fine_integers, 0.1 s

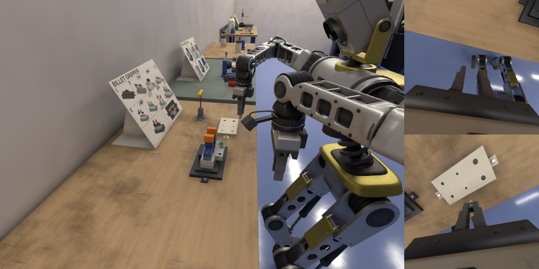R 312 -280 90, 0 0 -100, -46 -89 0, 10. L 290 229 152, 0 0 -100, -16 -99 0, 26. Base. Camera 466 697 507, 1 -88 -48, -100 -2 0
31170,-28005,9007,30509,-7387,77,1035,29025,22930,15237,-31299,2599,24,2641,0,0,0

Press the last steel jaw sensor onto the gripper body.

30184,-22888,10507,30791,-6327,-42,35,29001,22938,15231,-31304,2601,29,2641,15,0,-1
